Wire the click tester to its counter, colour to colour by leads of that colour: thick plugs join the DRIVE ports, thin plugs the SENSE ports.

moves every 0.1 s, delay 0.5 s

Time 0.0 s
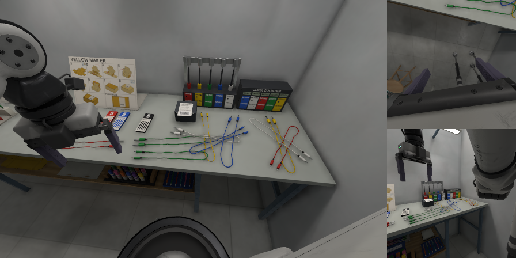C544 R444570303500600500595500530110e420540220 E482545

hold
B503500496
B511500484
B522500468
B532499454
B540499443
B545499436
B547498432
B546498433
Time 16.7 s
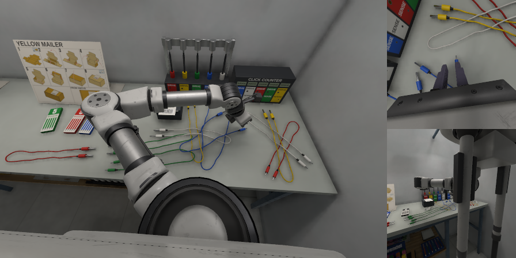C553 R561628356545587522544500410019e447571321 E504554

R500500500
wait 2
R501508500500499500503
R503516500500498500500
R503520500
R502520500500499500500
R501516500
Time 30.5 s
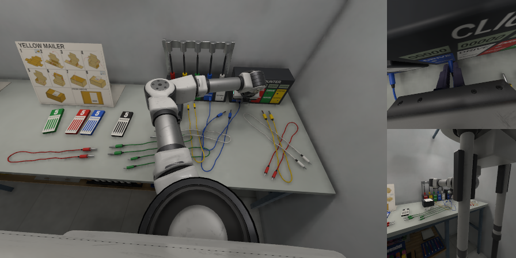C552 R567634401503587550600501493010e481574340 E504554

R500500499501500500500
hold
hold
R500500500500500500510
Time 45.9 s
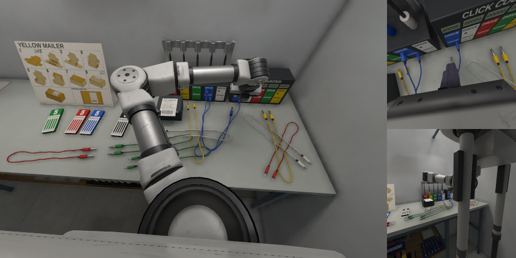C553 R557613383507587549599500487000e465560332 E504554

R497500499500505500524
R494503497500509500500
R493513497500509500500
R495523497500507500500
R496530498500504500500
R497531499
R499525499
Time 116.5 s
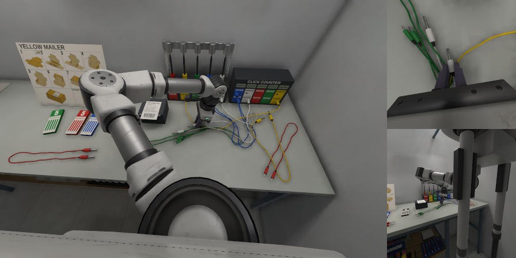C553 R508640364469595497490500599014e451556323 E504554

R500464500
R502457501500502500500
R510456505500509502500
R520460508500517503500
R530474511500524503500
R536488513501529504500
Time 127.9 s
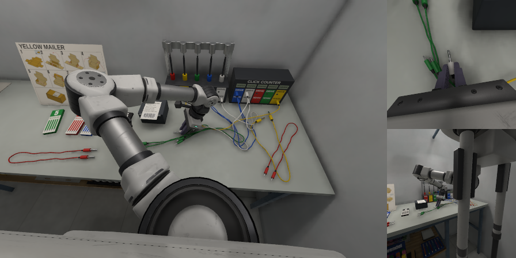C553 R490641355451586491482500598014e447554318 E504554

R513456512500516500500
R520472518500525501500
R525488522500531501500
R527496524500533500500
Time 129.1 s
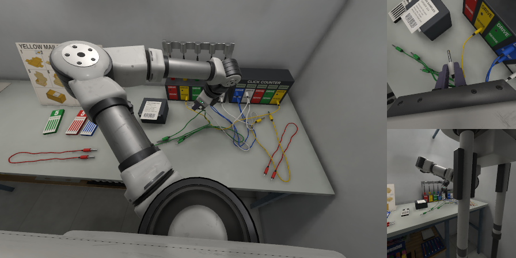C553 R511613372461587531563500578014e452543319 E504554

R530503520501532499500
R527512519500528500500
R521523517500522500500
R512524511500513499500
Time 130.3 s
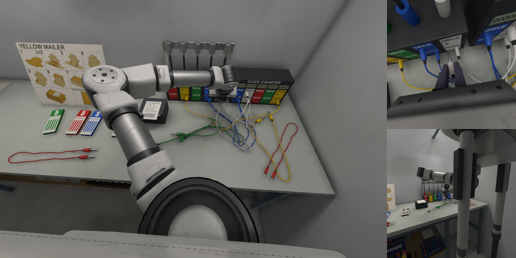C553 R537624392504586551600500493014e454555324 E504554

hold
hold
R500498505498500500500
R501497511497500500500
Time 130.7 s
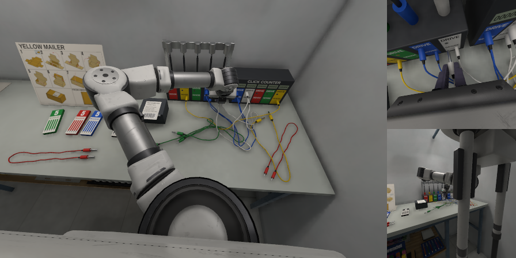C553 R537625392503586551600500493014e454555324 E504554

R501498512
R501500511
R501500512
R501500514
R501500515
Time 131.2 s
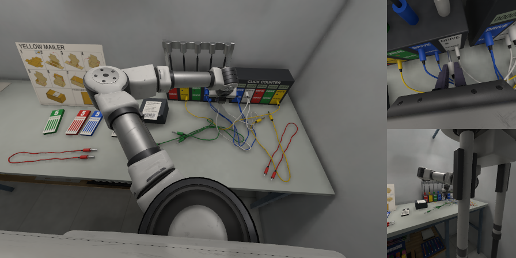C553 R537624393503587549600500493014e455555325 E504554

R501500516501500500500
R501500518503500500500
R501500520504500500500e504507504
R500500514
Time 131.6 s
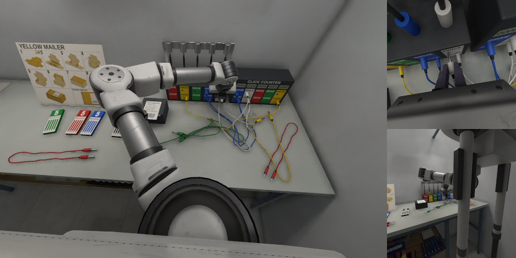C553 R537624398503588548600500493014e457556327 E504554

R500500513504500499500
hold
hold
R500500506503500500500
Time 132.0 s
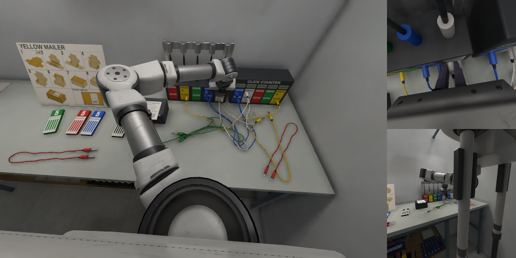C552 R538624404503588548600500493014e460558329 E504554

R500500500501500500500
R500500499
hold
hold
hold
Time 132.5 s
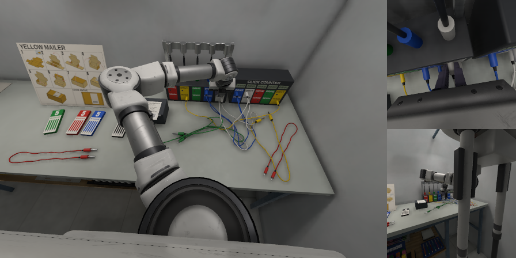C552 R538624404503588548600500493014e459558329 E504554

R500500499
hold
hold
R500500498500500500510
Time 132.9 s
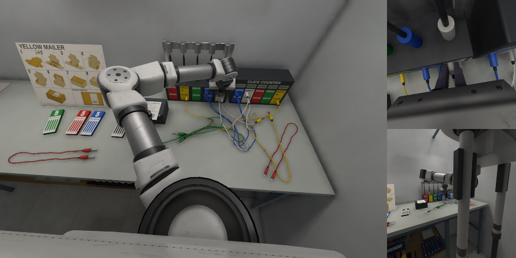C553 R538624403503588548600500493014e459558328 E504554

R500500498500500500509
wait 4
R499494497
R499484492
R494476485500493500500
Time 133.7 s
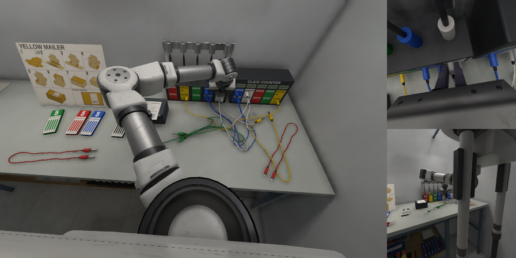C553 R538624403503587548600500493023e459558328 E504554

R487474476500482500500
R481479472499473500497
R477490473499467500500
R475499475500463500500
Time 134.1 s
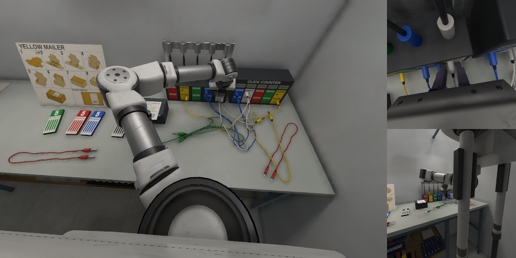C553 R538621401503587548600500493023e458556327 E504554

R475502475500462501500
R475500474499462501500
R476500473499462501500
R476501473500462501500
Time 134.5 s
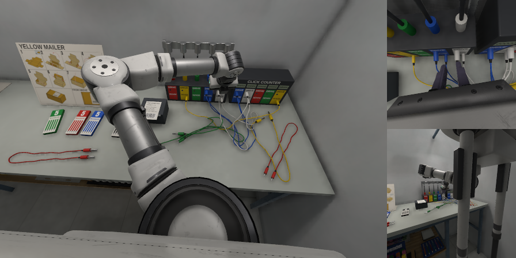C553 R531612392489587547597500523023e457547324 E504554

R477501473500462501500e498503500
R477500472499462500500
R478500472499462500500
R479500472500463501500
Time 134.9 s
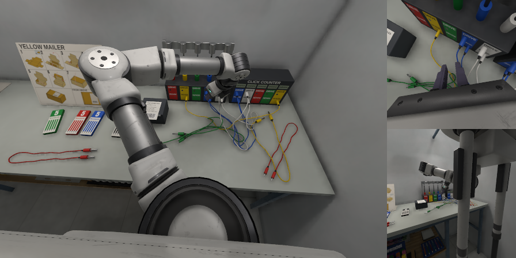C553 R519612379463587532564500576020e459544324 E504554

R480500472500463501500
R479505470499463500500
R478512468499463500500
R478523469499470500500
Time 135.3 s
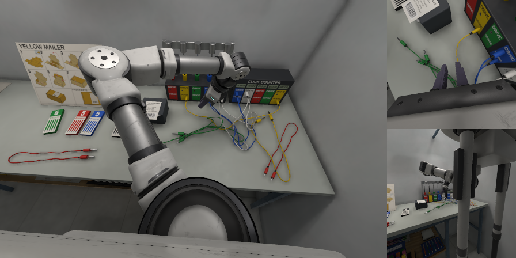C553 R510612368452587510520500598020e457545323 E504554

R481533473500481500500e484501486
R485534480500491500500e492497491
R490526487500497500500e494502495
R495517493e495507498
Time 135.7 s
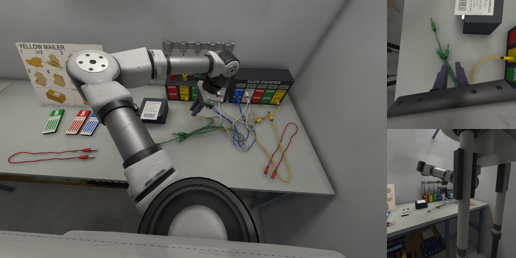C553 R501614355454587483465500594020e450546319 E504554

R498508497
R499502499
hold
hold
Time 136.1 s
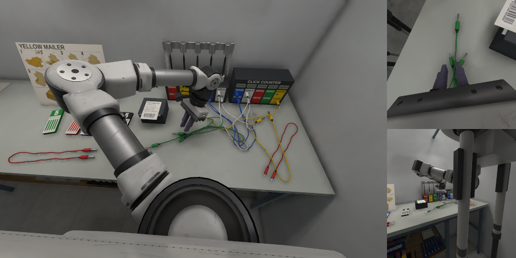C553 R493627345459587471443500582020e445547314 E504554

hold
hold
hold
hold
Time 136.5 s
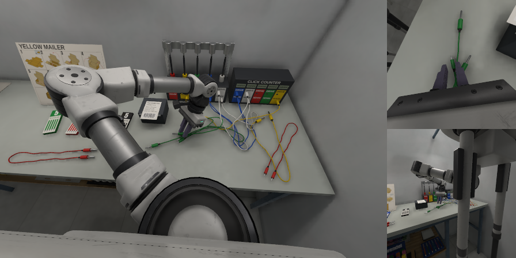C553 R492630344459587472443500582020e444549314 E504554

hold
R500501501
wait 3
R493502495501500499494
R486505491502500497500
R483508488502500496500
R483512488502500496500
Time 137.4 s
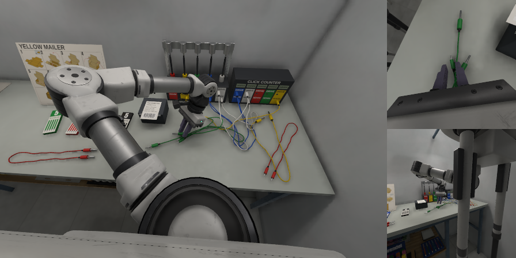C553 R492630344459587472443500582020e444549314 E504554

R489517493502500498500
R496520497
R500519500
R500514501
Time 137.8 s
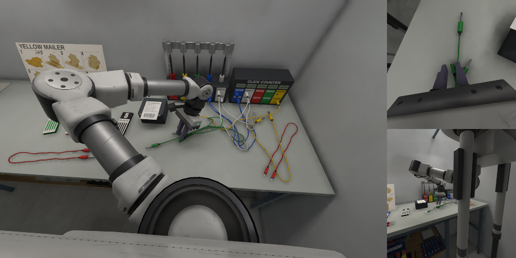C553 R487633341462589473443500582014e439549309 E504554

R500507500
hold
hold
R500502499500500499486
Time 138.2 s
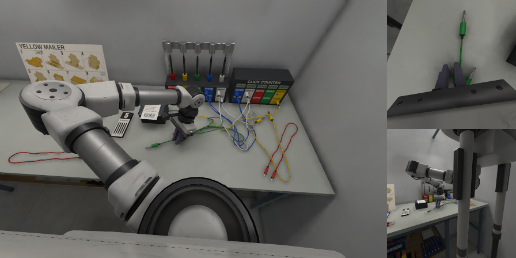C553 R484640339464590475443500582014e436553306 E504554

hold
hold
hold
hold
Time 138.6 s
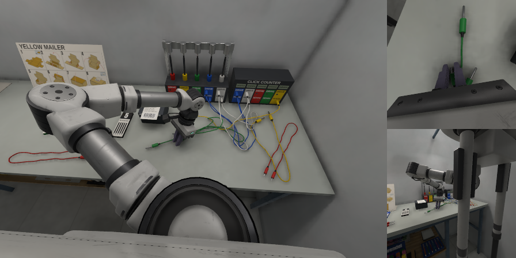C553 R484642339464590475443500582014e436553307 E504554

R500501499499500500500
hold
hold
R506500492500495500500
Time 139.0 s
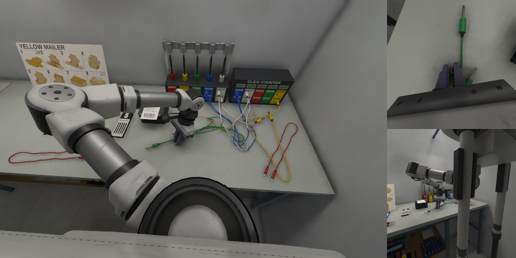C553 R484642339464590476443499582003e436553307 E504554

R513499483500490500500
R517498479500487500500
R517498478499485500500
R516500479499486500500
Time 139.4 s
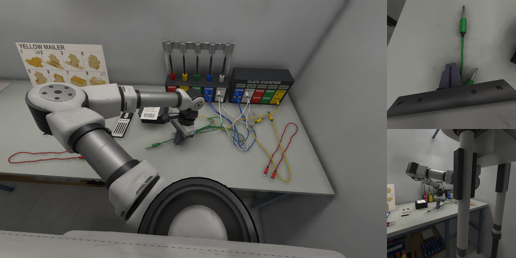C553 R484642339464590475442500581002e436553307 E504554

R514500482500488500510
R509500489500493500500
hold
hold
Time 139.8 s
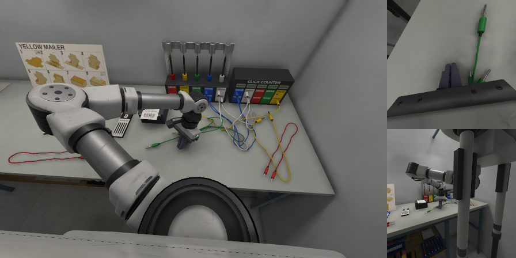C553 R491641331469590469429500570002e436554307 E504554

hold
hold
R500498500
R500490500
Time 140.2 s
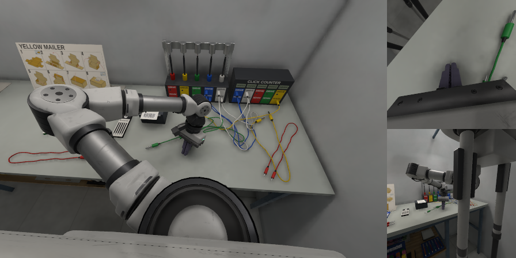C553 R495642326472590466421500562003e436555307 E504554

R501481502500500500508
R506477509498500501500
R512478516496500503500
R513486517496500503500
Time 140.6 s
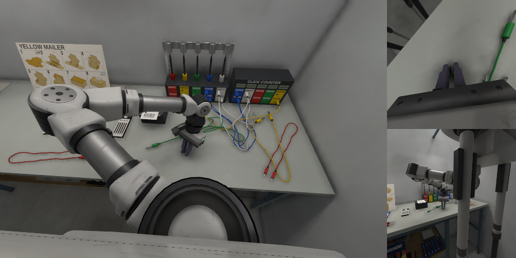C553 R495641326473590466421500562012e436555307 E504554

R510494514497500502500
R505498508
hold
R501500501
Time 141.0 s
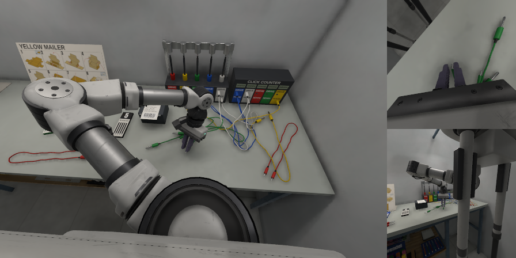C553 R497632329471588463421500562012e439550310 E504554

hold
hold
hold
hold
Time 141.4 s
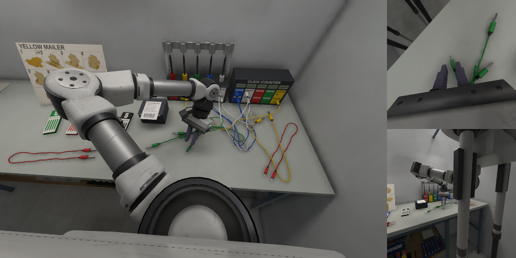C553 R500631333469587461421500562020e443550314 E504554

R498508498500496500500
R496516497500493500500e496512499
R496520498500494500500e496515500
R498521498500497500500
R499518499500499500500
R500513500
R500506501
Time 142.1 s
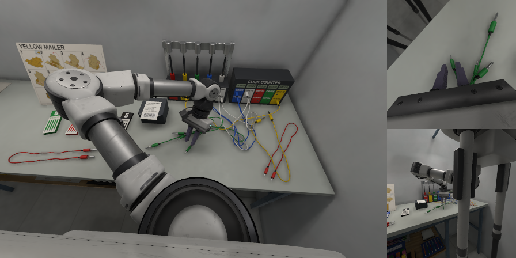C553 R500633333471587460419500559020e442552314 E504554

R500502500
R500501500500500500480
hold
hold
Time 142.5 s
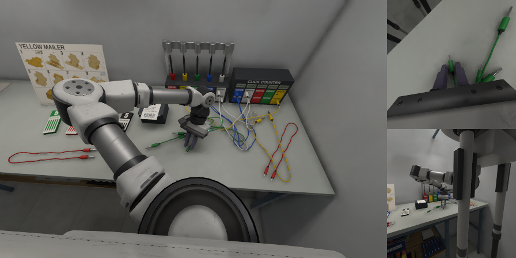C553 R499641332472587458417500555020e442557314 E504554

hold
hold
hold
hold
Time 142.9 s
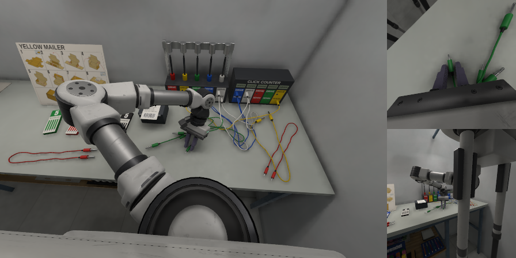C553 R499642332472587458417500555014e442557315 E504554

hold
R501490499
R500476499
R499462500
R501453500500501500500
R508451500500509501500
R516457500500518501500
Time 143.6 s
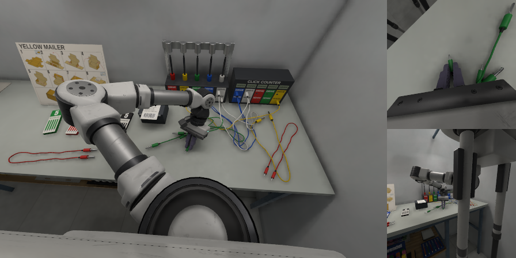C553 R499642332472587458417500555009e442556314 E504554

R527475500499528500500
R535494501499536500500
R539505503500539500500
R540507505500539500500
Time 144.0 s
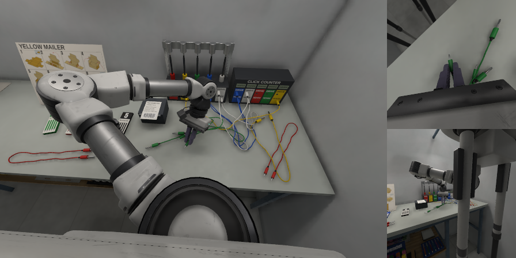C553 R500624332472587460418500557009e443545311 E504554

R540506510500540500500
R541504516501540499500
R543502522501539499500
R544500528500539500500
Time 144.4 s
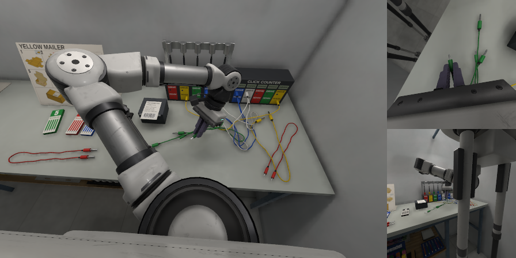C553 R515616333455587479458500591009e456543322 E504554

R544497534500539500500
R544495537501539499500
R544494539501538499500
R544493540500537499500
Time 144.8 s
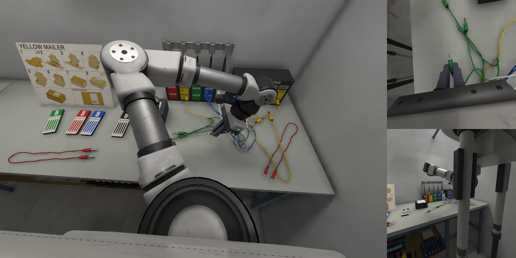C553 R530618338450587505510500600009e474544332 E504554

R544493540500536499500
R545494538501534499500
R546495535501531499500
R548496533501527499500
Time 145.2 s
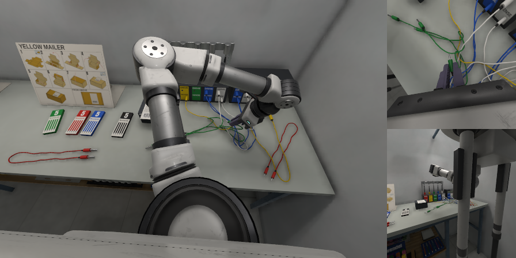C553 R550616352461586531563500578009e485545336 E504554

R548498531500522499500
R549500529500517499500
R548504527501514499500
R544510524501511499500
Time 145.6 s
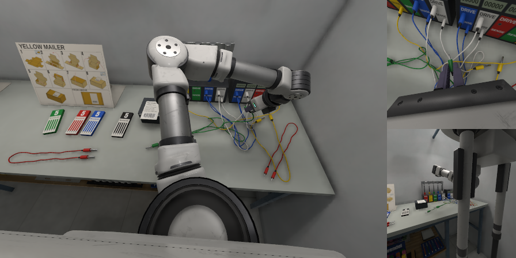C553 R570613369482587547593501536009e492546337 E504554

R534520520500508499500
R524530516500506499500
R513535511e510524503
R505535506500501499500e505523503
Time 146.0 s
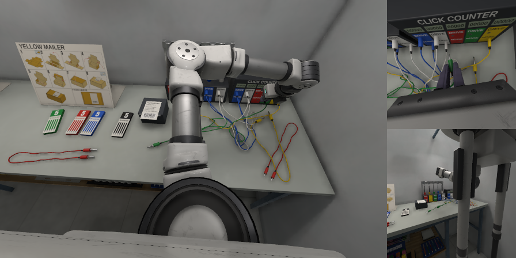C553 R591613381497587550600501505009e506550340 E504554

R501528503
R500520502
R500512501
R500506500
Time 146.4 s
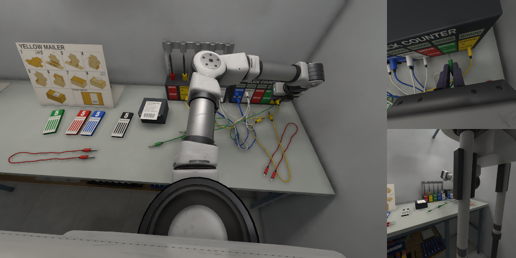C553 R605625389503586550600501493009e515559341 E504554

R500502500
hold
hold
R500500500
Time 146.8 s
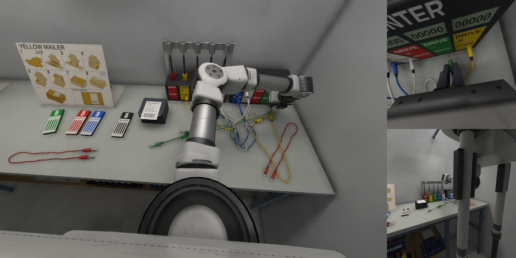C553 R605634390503586550600500493009e516565341 E504554

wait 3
R501500505499500500500
R501499509
R501499510
R501500510
R501500511
